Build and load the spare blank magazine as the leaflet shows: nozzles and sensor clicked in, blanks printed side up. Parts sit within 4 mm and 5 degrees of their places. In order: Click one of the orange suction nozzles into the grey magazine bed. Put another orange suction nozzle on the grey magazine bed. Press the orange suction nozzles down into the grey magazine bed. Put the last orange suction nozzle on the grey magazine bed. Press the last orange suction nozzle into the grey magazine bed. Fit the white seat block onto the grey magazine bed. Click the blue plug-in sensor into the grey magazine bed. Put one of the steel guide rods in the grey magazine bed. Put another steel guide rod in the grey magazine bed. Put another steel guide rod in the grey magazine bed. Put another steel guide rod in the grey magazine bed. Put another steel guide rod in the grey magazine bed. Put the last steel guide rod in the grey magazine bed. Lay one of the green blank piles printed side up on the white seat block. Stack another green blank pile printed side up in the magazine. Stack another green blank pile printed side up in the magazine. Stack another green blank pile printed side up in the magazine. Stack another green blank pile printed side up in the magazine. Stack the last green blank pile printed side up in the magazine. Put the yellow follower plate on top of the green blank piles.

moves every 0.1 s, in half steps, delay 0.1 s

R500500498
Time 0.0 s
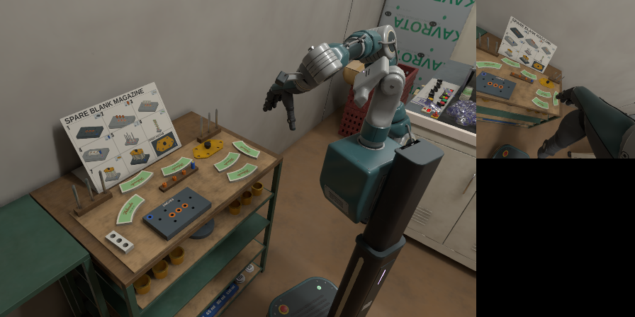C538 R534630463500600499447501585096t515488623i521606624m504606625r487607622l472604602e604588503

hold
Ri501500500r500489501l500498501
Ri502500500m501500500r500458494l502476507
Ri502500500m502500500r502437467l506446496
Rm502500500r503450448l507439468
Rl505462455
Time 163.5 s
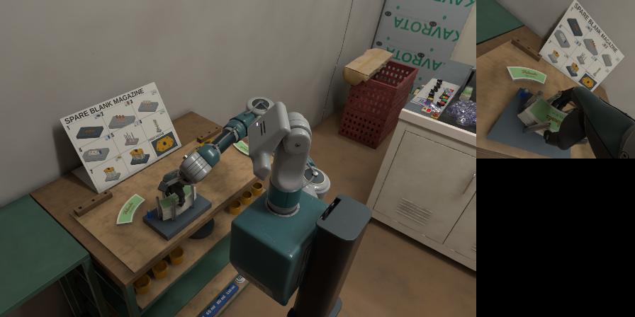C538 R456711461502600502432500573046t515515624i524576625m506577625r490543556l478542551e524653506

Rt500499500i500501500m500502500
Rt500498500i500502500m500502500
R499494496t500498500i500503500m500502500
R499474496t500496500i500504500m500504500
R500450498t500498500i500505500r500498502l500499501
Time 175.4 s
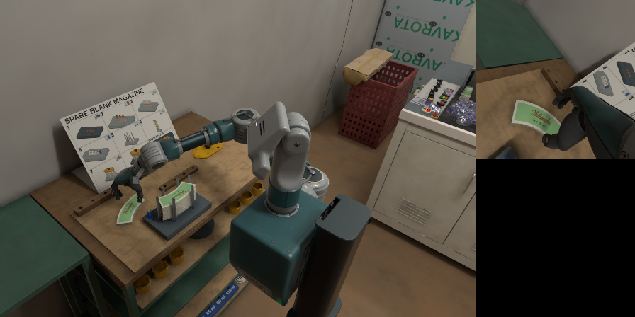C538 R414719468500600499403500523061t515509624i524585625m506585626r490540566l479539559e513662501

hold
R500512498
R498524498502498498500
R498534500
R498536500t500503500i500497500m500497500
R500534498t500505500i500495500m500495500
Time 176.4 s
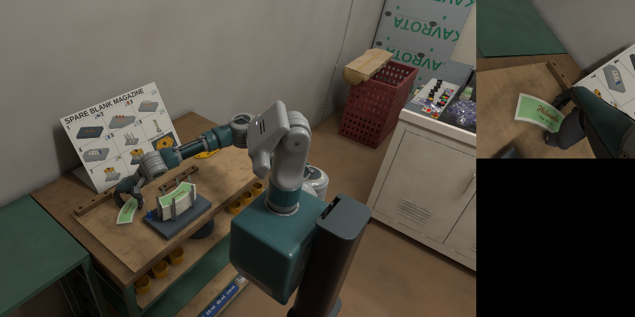C538 R414729469500600500403500523050t515514624i524579625m506579626r490540566l479539559e512666501

Rt499500500i500499500m500500501
Rt500505500i500499500m500499500r500500499
Rt501510499i499497500m500497499r500500497l500500498
Rt501513498i499495499m500496498
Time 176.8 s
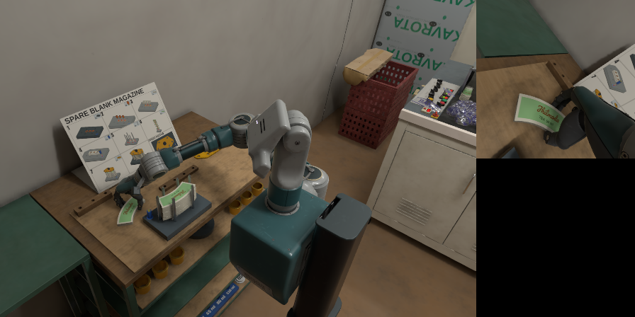C538 R414729469500600500403500523048t515514625i524577625m506577626r490540566l479539559e512666500

Rt501511498m500495498r500500497l501500497
Rt501512498i500493499m500493498r500500497
Rl501501498
R500488498r500500497l500500498
R501468496l500500498
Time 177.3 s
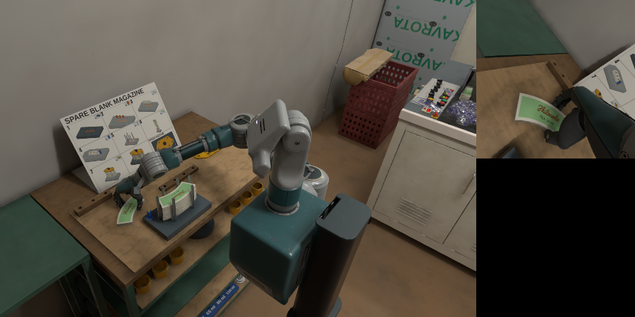C538 R414730469500600500403500523045t515516624i524577625m507576625r491540561l479540556e512666500

R501440496r499500497l500500498
R500416498
R503398497500494500500r500501498l500501498e506446501
R510388494500484500500
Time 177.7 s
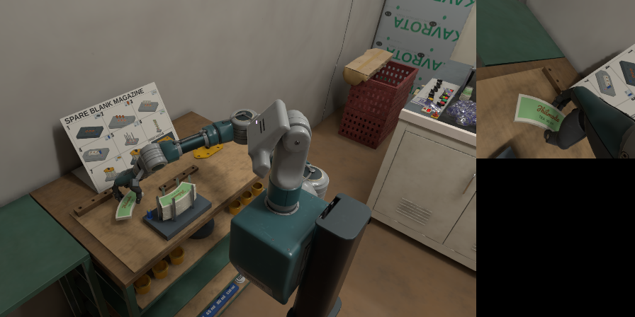C538 R414719469500600500403500523045t515516624i524577625m507576625r490540558l479540553e513661501

R521398490500464500500
R535428490500438498500r499501499l500501499
R543454489500422498500
R543468489498418500500
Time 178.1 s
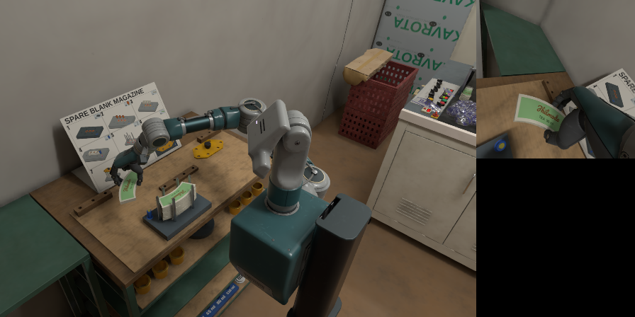C538 R418699468500600501400500497045t515516624i524577625m507576625r490541557l479541552e518653503

R544474487498416500500r500502499
R544476485498416498500
R546478486500416498500
R544478485500416498500e487514495
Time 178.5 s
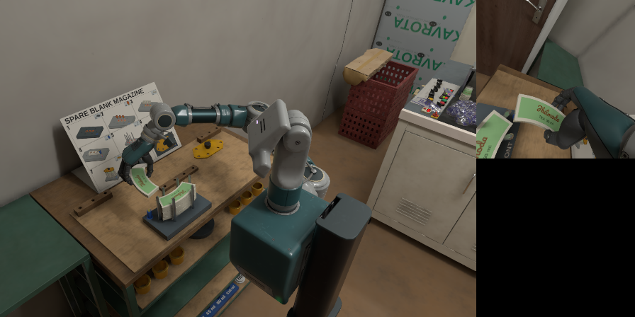C538 R427693466500600501419500442045t515516624i524577625m507576625r490543556l478542551e523658506

R546480488498416498500e479508491
R546484488498416498500e470506487
R546488486498416498500e463508483
R544488485500416498500e459504481
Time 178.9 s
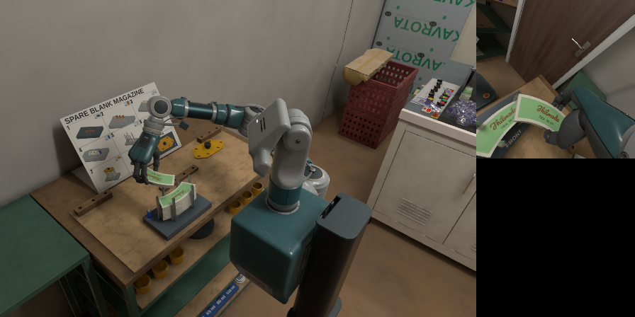C538 R437689464499600500466500406045t515516624i524577625m507576625r490543556l478542551e519660504

R544490485501416496500e460498479
R546492488501416496500e462498479
R546498488501418496500e473486484
R541504489500422498500e481466485
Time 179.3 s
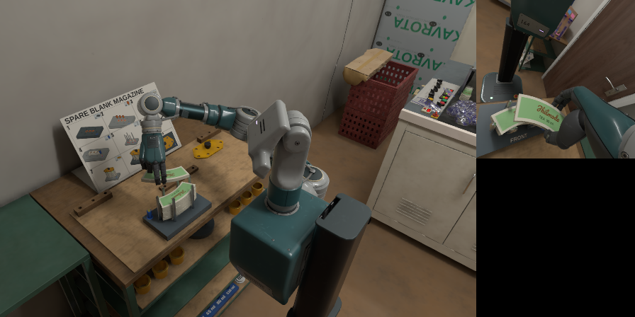C538 R446686462499600500526500403045t515516624i524577625m507576625r490543556l478542551e513659501

R537512490500430498500e490460490
R533522491500442498500e490464490
R522528493500460498500e495470493
R512534494502480498500e497484495
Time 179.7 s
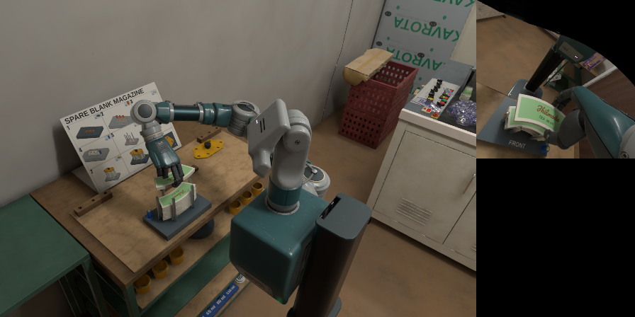C538 R454688460500600500569500428045t515516624i524577625m507576625r490543556l478542551e510652499

R503526497
Rt502512499i499493499m499494499
R500502498500500500500
hold
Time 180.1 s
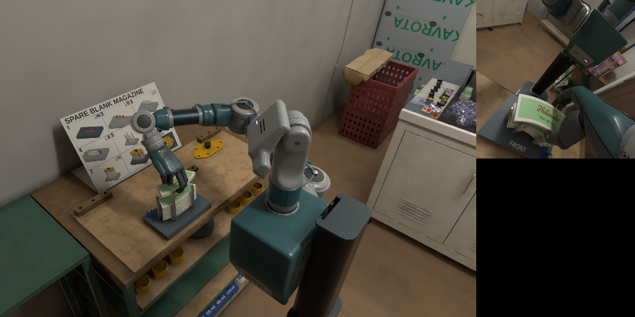C538 R456694460500600501576500434045t515516624i524577625m506576625r490543556l478542551e510650498

hold
hold
R499508496500502500500
R499518494502504500500
R499524496
